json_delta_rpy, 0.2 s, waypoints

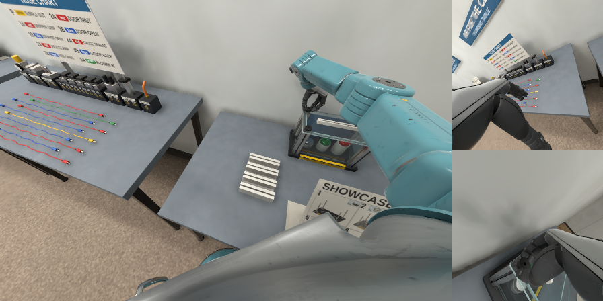R 545 -582 965, 0 0 -100, -30 -95 0, 20, tips 15 29 124, 24 64 126, 6 64 125. L 423 377 1213, 0 0 -100, -100 0 0, 96, tips 15 12 123, 21 -106 124, 4 -106 125. Base. Head -20 52. Camera 127 -25 1391, 58 -21 -79, -34 -94 0

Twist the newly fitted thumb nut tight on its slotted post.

{"right": {"rotation": {"roll": 0.0, "pitch": 0.0, "yaw": 1.0}, "grip": 0.07, "thumb": {"thumb_x": 0.0, "thumb_y": 0.0, "thumb_z": -1.0}, "index": {"index_x": -1.0, "index_y": 0.0, "index_z": 0.0}, "middle": {"middle_x": 0.0, "middle_y": 0.0, "middle_z": -1.0}}, "left": {"position": {"x": -0.1, "y": 0.0, "z": 0.0}}, "base": {"forward": 0.0, "left": -0.1, "turn_left": 0.0}}
